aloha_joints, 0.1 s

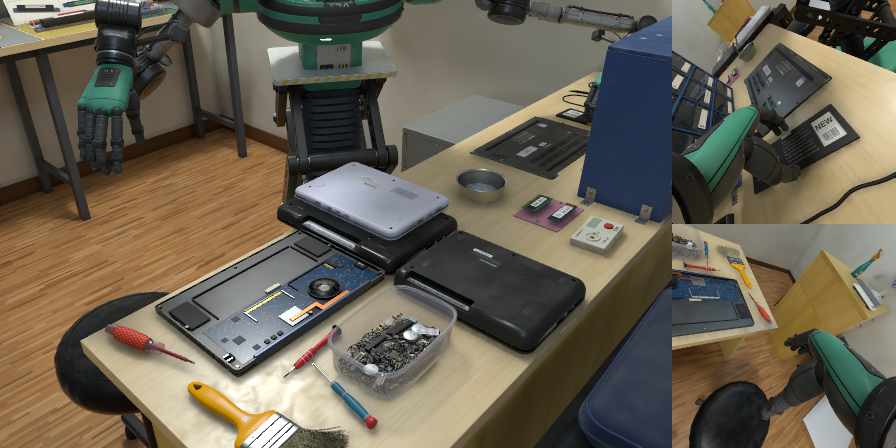R joints 2 44 24 125 40 -90 21, 440 -413 185, 1 0 -100, 97 -25 1, 96, tips 15 -12 123, 21 106 124, 4 106 125, -13 107 122, -28 104 102. L joints -39 49 63 55 94 -103 -125, 80 668 24, 2 0 -100, -51 86 -1, 59, tips 15 -10 124, 24 -84 125, 6 -84 125, -10 -40 67, -22 -39 60. Torso joints 240. Base. Camera 1401 -221 584, -85 13 -51, 17 99 -2
[-0.675, 0.861, 1.094, 0.957, 1.640, -1.805, -2.184, 0.61, 0.015, -0.010, 0.124, 0.024, -0.084, 0.125, 0.006, -0.084, 0.125, -0.010, -0.040, 0.067, -0.022, -0.039, 0.060, 0.028, 0.774, 0.422, 2.185, 0.696, -1.568, 0.370, 1.00, 0.015, -0.012, 0.123, 0.021, 0.106, 0.124, 0.004, 0.106, 0.125, -0.013, 0.107, 0.122, -0.028, 0.104, 0.102, 0.240, 0.000, 0.000, 0.000]

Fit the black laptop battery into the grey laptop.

[-0.671, 0.862, 1.092, 0.948, 1.639, -1.801, -2.186, 0.61, 0.015, -0.010, 0.124, 0.024, -0.084, 0.126, 0.006, -0.084, 0.125, -0.010, -0.040, 0.067, -0.020, -0.039, 0.059, 0.029, 0.774, 0.422, 2.185, 0.696, -1.568, 0.370, 1.00, 0.015, -0.012, 0.123, 0.021, 0.106, 0.124, 0.004, 0.106, 0.125, -0.013, 0.107, 0.122, -0.028, 0.104, 0.102, 0.240, 0.000, 0.000, 0.000]
